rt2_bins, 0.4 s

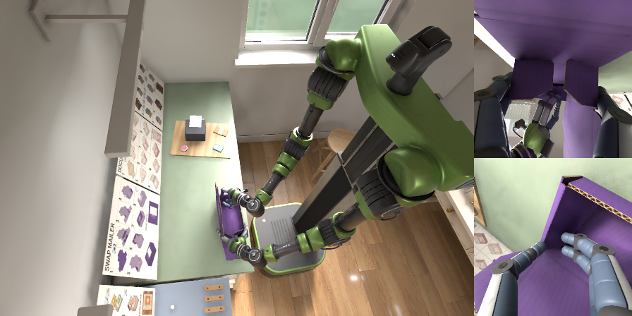R 470 -100 66, 42 -35 -84, -38 77 -51, 23, tips 0 -19 144, 12 22 147, -12 21 147. L 449 60 40, -2 -81 -59, 100 -1 -2, 120, tips 0 74 145, 12 -63 148, -12 -64 148. Base. Camera 591 453 1387, -15 -51 -85, -98 18 6

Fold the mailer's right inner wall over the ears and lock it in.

0 126 128 124 59 155 141 202 128 127 128 128 128 127 128 128 128 128 128 128 128 128 128 42 128 128 128 128 129 128 128 128 128 128 128 128
